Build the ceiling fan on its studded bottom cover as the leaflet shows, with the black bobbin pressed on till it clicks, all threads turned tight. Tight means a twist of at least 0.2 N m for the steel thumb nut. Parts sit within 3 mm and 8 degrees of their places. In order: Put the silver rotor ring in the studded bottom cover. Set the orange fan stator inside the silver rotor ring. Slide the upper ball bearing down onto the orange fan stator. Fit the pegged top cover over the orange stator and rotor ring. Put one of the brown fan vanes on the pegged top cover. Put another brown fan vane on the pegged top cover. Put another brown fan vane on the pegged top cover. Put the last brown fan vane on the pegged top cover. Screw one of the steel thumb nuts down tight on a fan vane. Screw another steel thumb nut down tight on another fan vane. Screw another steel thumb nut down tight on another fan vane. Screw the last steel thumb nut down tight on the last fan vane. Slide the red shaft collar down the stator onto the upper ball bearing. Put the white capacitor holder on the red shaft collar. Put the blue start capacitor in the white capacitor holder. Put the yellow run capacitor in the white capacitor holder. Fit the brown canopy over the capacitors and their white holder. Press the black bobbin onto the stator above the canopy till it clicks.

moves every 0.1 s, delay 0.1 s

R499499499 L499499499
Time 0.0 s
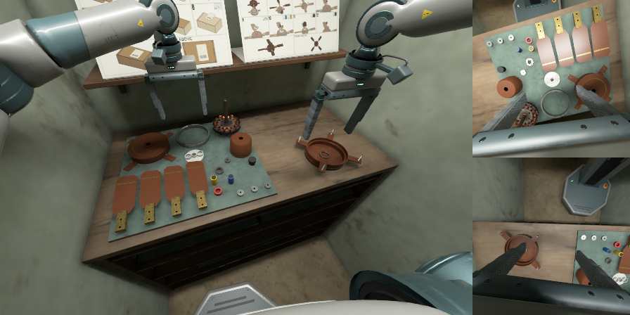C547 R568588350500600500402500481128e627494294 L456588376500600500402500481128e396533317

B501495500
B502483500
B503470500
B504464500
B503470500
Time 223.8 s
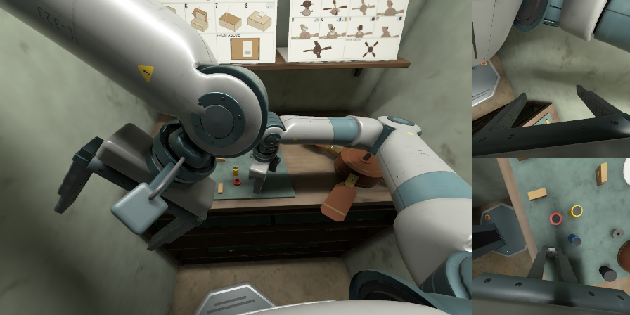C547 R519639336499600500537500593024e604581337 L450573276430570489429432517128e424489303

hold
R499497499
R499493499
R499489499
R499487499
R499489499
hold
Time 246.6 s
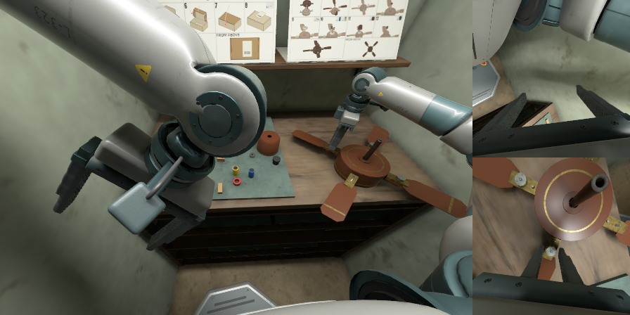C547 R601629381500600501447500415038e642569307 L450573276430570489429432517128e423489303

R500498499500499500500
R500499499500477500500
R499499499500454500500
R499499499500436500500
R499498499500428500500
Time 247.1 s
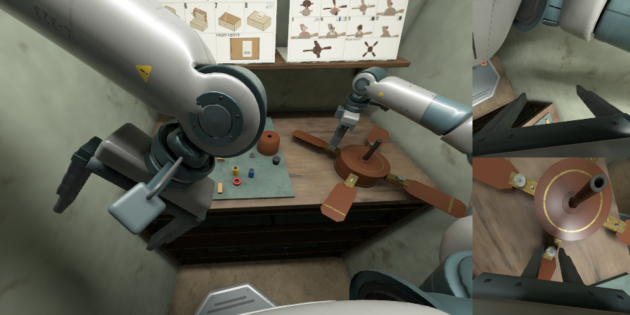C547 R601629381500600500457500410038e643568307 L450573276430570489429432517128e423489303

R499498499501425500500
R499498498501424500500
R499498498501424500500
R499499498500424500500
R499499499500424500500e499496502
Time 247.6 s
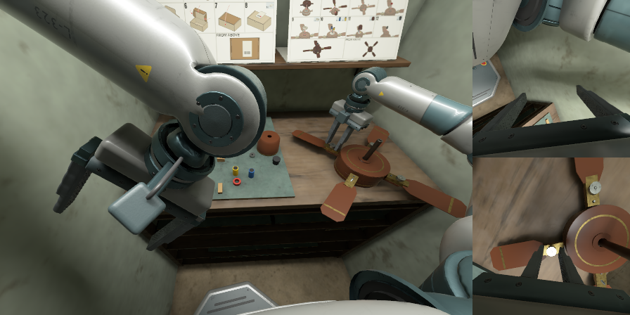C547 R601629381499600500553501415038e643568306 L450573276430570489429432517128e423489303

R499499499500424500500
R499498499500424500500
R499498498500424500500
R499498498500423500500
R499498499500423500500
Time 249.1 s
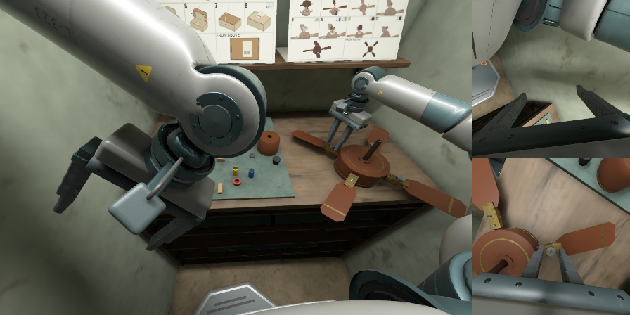C547 R601628381500600499451501587038e642567307 L450573276430570489429432517128e423489303

R500498498500424500500
R500498499500425500500
R499498499500431500500
R499499499500441500500e499496502
R499499499500460500500
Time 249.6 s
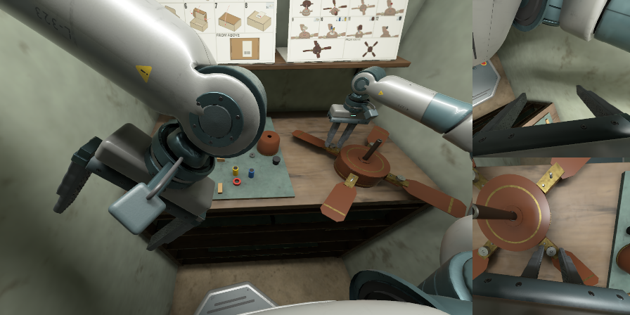C547 R601628381500600500400500504038e643567307 L450573276430570489429432517128e423489303

hold
hold
hold
hold
hold
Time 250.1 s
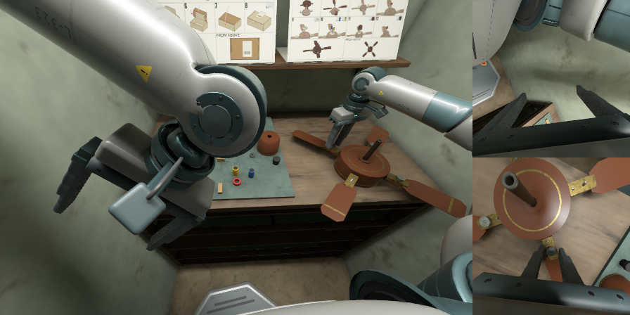C547 R601628381500600500405500469038e643565307 L450573276430570489429432517128e423489303

R499498499500500500462
hold
hold
hold
R499498499501512500500
R499498499501534500500
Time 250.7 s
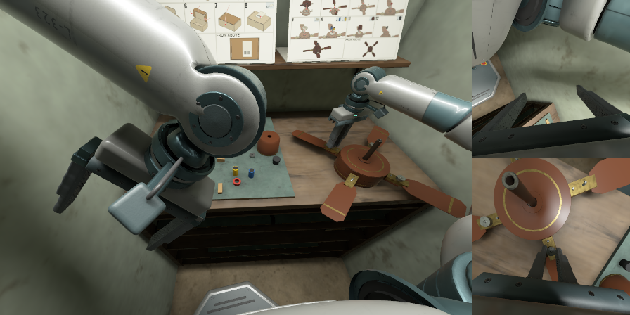C547 R601628381500600500405500469023e643565307 L450573276430570489429432517128e423489303

R499498499500556500500
R499498499500569500500
R499498499500574500500
R499499499500576500500
R499499499500576500500
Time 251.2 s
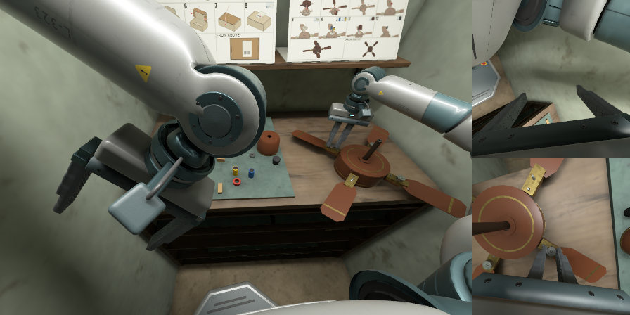C547 R601628381500600500410500544023e643566307 L450573276430570489429432517128e423489303

R499499499500576500500
R499499499500576500500
R499499499500576500500e498500503
R499499499500577500500
R499499499500577500500
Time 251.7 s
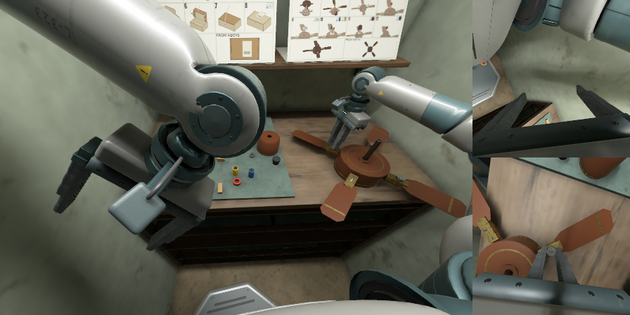C547 R601628381500600500492500600023e642567307 L450573276430570489429432517128e423489303

R499499499500577500500
R499499499500576500500
R499499499500576500500
R498499499500576500500
R498499499500576500500e499500501
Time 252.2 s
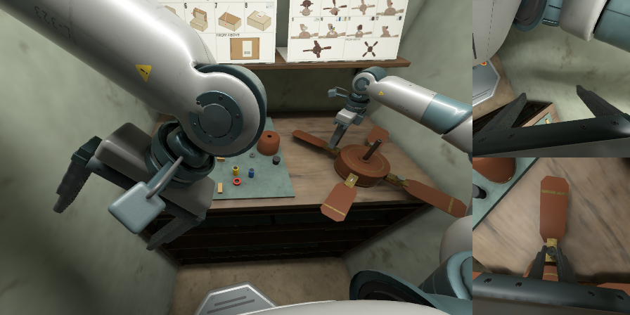C547 R601628381500600500582500558023e642567307 L450573276430570489429432517128e423489303

R498499499500576500500
R499499499500576500500
R499499499500577500500
R499499499500577500500
R499499499500577500500
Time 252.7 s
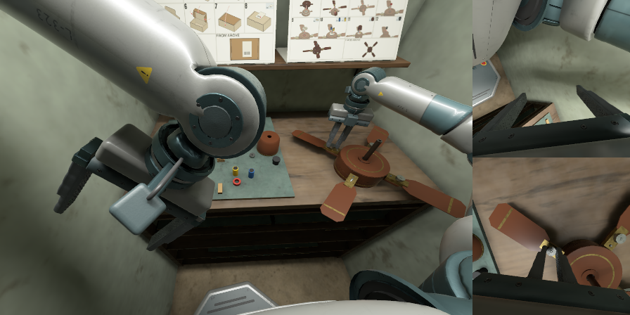C547 R601629381500600500591500459023e642568307 L449573276430570489429432517128e423489303

R499499499500576500500
R499499499500576500500e500500500
R499499499500576500500
R499499499500576500500
R499499499500572500500
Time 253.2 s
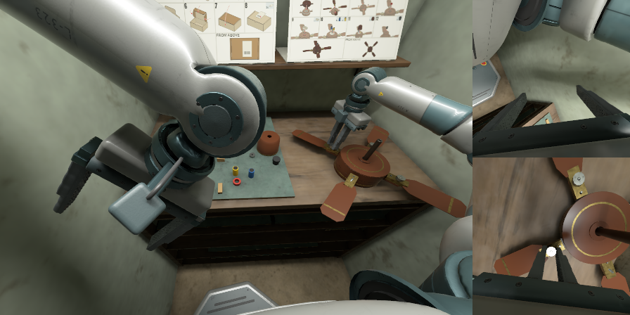C547 R601629381500600500511500401023e642568307 L450573276430570489429432517128e423489303

R499499499500565500500
R499499499500550500515
hold
R499499499500514500500
hold
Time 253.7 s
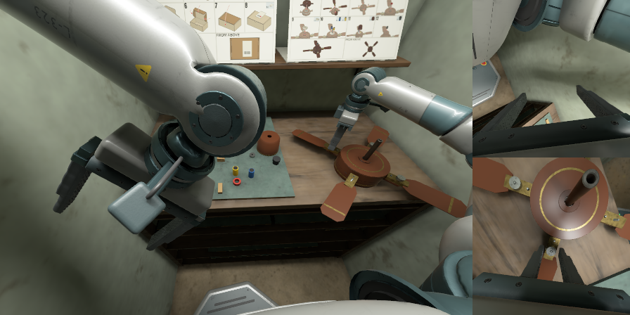C547 R601629381500600500443500418038e642569307 L450573276430570489429432517128e423489303

R499498499500489500500
R499498499500466500500
R499498499500445500500
R499498499501431500500
R499498498501426500500e500495501
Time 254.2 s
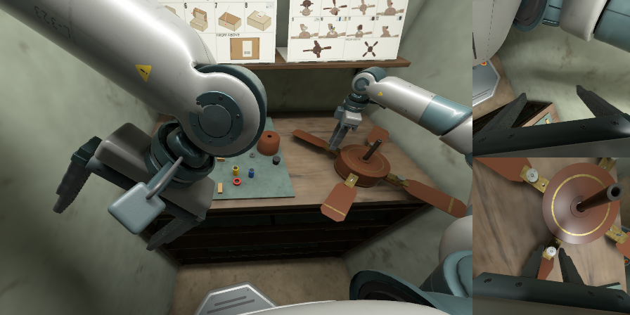C547 R601629381500600500474500404038e642569307 L450573276430570489429432517128e423489303

R500498498501424500500
R500498498500424500500
R499499499500424500500
R499499499500424500500
R499499499500424500500
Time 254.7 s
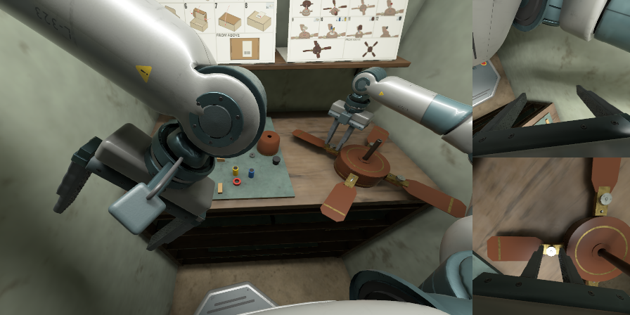C547 R601629381499600500569500427038e643568307 L450573276430570489429432517128e423489303

R499498498500424500500
R499498498500424500500
R499498499500424500500
R499498499500423500500
R499498499500423500500e499496502
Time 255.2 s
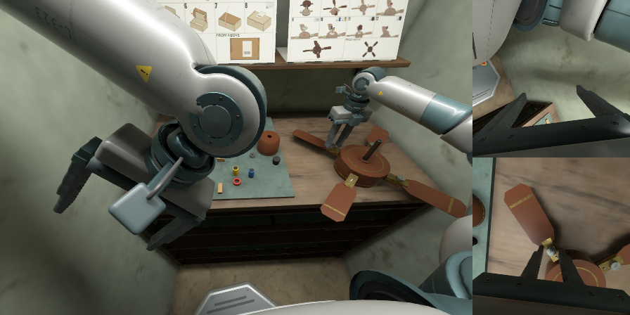C547 R601629381500600499598500522038e642568307 L450573276430570489429432517128e423489303

R499499499500423501500
R500499499500424501500
R500499498500424501500
R500498499500424500500
R499498499500424500500
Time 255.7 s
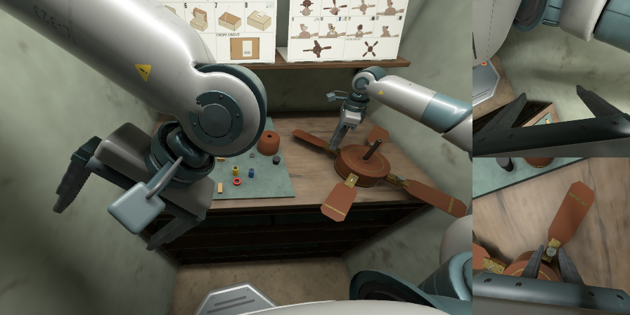C547 R601628381500600499531501595038e642567307 L450573276430570489429432517128e423489303

R499498499500424500500
R499498499500424500500
R499498499500424500500
R499499498500424500500e500498500
R499499499500424500500
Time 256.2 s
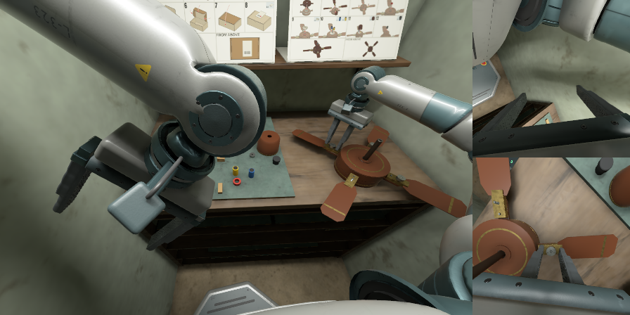C547 R601628381501600499434501575038e642567307 L450573276430570489429432517128e423489303

R499499499500424500500
R500499499500428500500
R500498499500435500500
R500498499500451500500
R499498498500470500500
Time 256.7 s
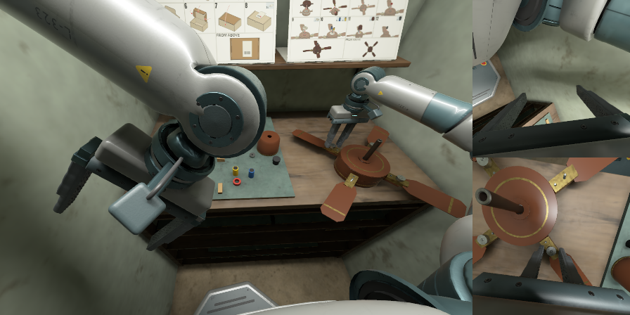C547 R601628381501600500401501488038e642566307 L450573276430570489429432517128e423489303

hold
R499499498500495500500
R499499499
hold
hold
R499499499500500500462
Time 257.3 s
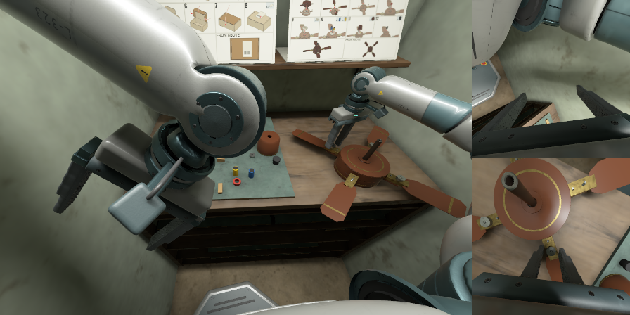C547 R601628381500600500405500469038e643566307 L450573276430570489429432517128e423489303

hold
hold
hold
R499498499500504500500
R499498499500522500500
R499499499500543500500e500498500
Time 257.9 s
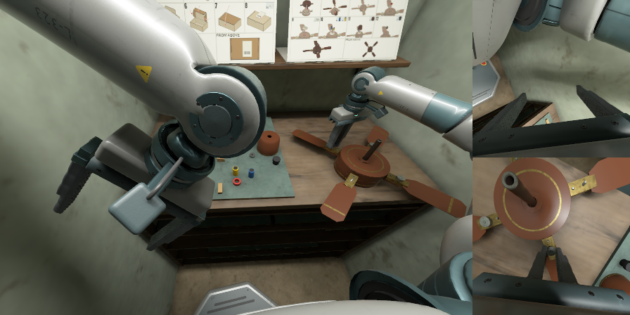C547 R601628381500600500405500470023e642566307 L450573276430570489429432517128e423489303

R499499498500560500500
R499499498500569500500
R499499498500572500500
R499499498500570500500
R499499498500558499500
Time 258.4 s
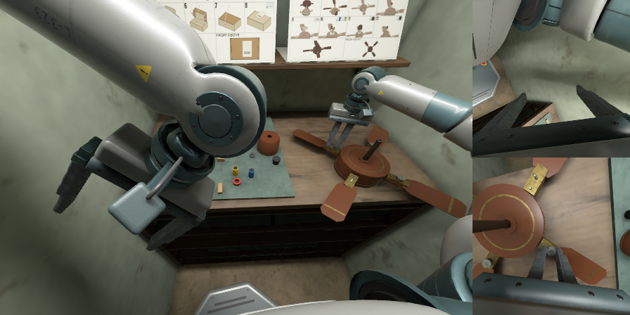C547 R601628381500600500409500541023e643566307 L450573276430570489429432517128e423489303

R499499499500544499500
R499499499500532500500
R499499499500527500500
R499499499500525500500
R499499499500526500500
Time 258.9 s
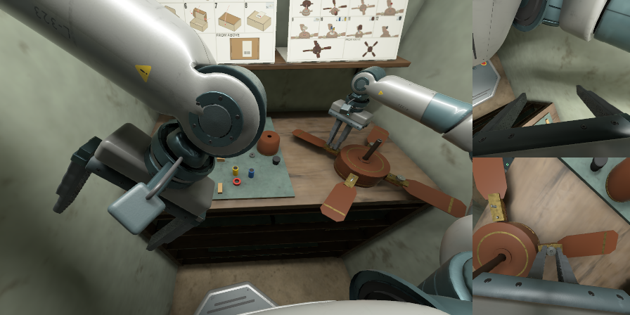C547 R601628381500600500451500587023e642567307 L450573276430570489429432517128e423489303

R499499499500538500500
R499499499500552500500
R498499499500564500500
R498499499500570500500e498499503
R498499499500572500500
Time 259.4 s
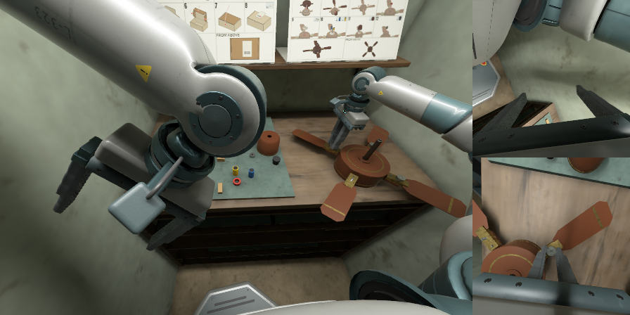C547 R601628381500600500504500600023e642567307 L450573276430570489429432517128e423489303

R498499499500570500500
R499499499500558500500
R499499499500544500500
R499499499500532500500
R499499499500527500500
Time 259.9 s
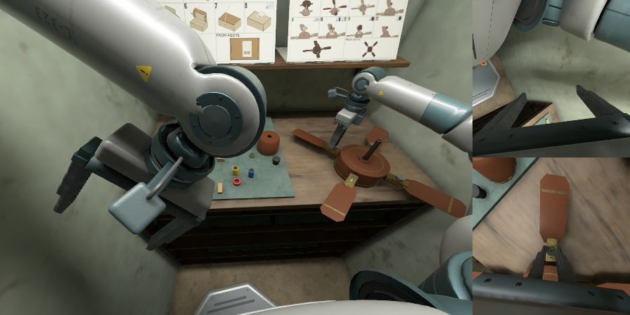C547 R601629381500600500579500562023e642567307 L449573276430570489429432517128e423489303

R499499499500525500500
R498499499500526500500
R498499499500531500500
R498499499500537500500
R498499499500541500500
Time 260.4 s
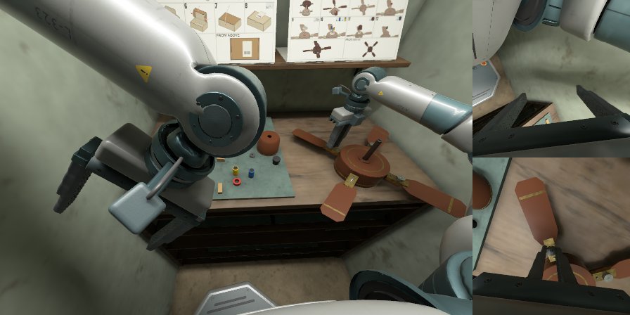C547 R601629381500600500596500529023e642568307 L450573276430570489429432517128e423489303

R499499499500541500500
R499499499500540500500
R499499499500539500500
R499499499500538500500e500499500
R499499499500538500500
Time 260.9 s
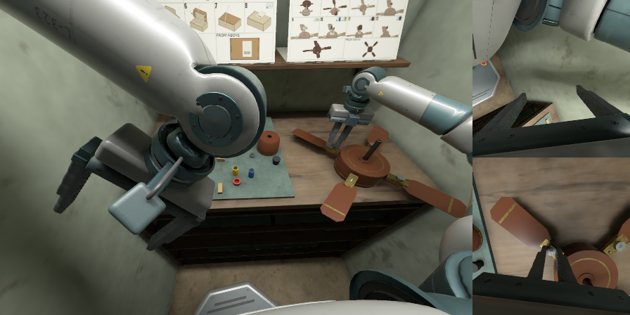C547 R601629381500600500597500475023e642568307 L450573276430570489429432517128e423489303

R499499499500538500500
R499499499500538500500
R499499499500538500500
R499499499500538500500
R499499499500539500500
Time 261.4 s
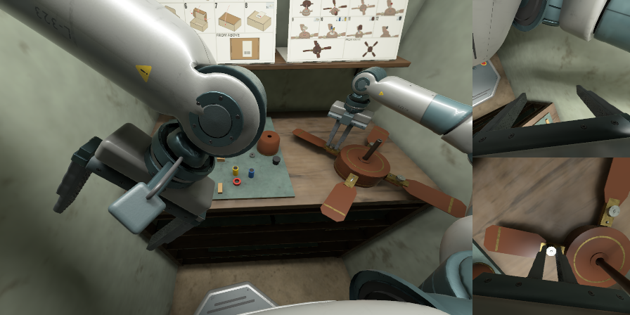C547 R601629381499600500572500430023e643568307 L450573276430570489429432517128e423489303

R499499499500538500500
R499499499501531500500
R499499499501523500500
R499499499500491500500
hold
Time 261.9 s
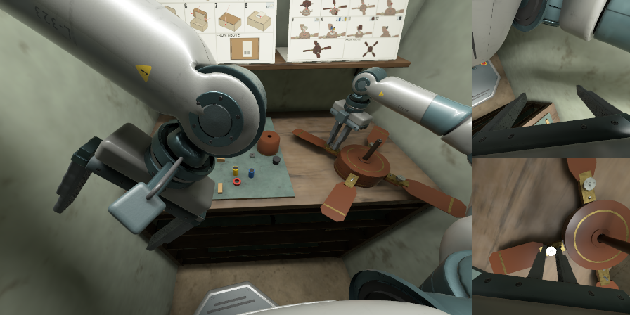C547 R601629381499600501534501406023e643569306 L450573276430570489429432517128e423489303

hold
hold
hold
R500499499500511500500
R500499499500522500500
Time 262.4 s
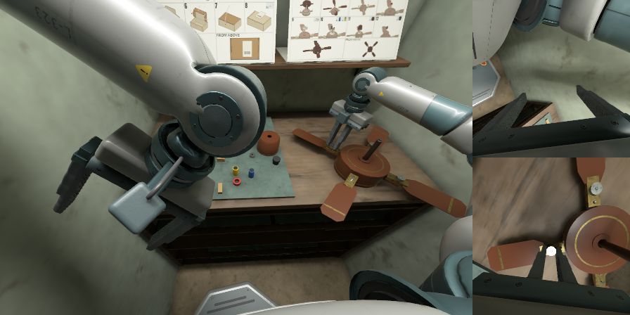C547 R601629381499600500545501411023e643569307 L450573276430570489429432517128e423489303

R500499499500529500500
R500499499500529500500
R500499499500520500500
R499498499500512500500
hold
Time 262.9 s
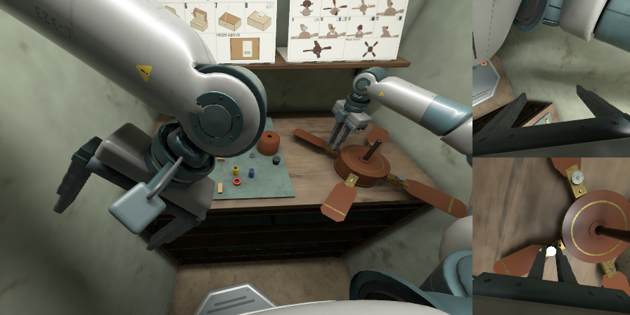C547 R601629381499600500517500402023e643569306 L450573276430570489429432517128e423489303

hold
hold
hold
R499498499500501499515
hold
